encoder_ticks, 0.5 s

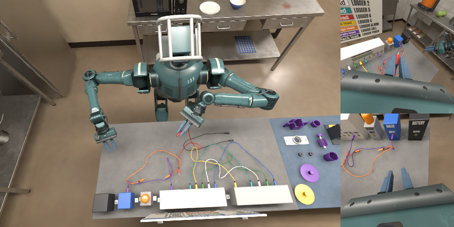R joints 118 105 -116 123 -97 56 3, 412 -413 171, 61 19 -77, 29 -96 0, 22. L joints 108 40 -81 132 -116 58 63, 406 -19 360, 60 -63 -49, -72 -70 2, 11. Torso joints 368. Base. Camera 702 -68 1159, -45 1 -89, 6 100 -2
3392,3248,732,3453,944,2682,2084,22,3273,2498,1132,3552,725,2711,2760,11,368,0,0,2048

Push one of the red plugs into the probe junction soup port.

3391,3248,732,3453,943,2681,2084,22,3393,2463,1263,3341,990,2675,2526,0,369,0,0,2048
